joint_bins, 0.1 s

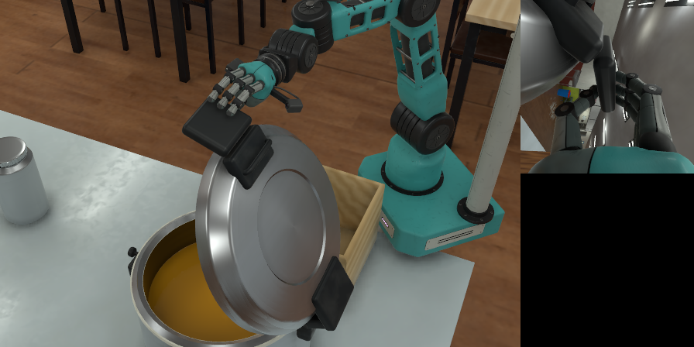R joints -10 11 89 -28 -12 -24, 590 240 650, 79 61 6, -25 23 94, 17, tips 0 -16 121, 19 15 123, 0 15 123, -19 15 123. Camera 809 1057 1302, -24 -69 -69, -94 34 -1

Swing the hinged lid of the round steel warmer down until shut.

136 135 126 120 127 135 5 128 128 128 128 128 128 128 128 128 128 128 128
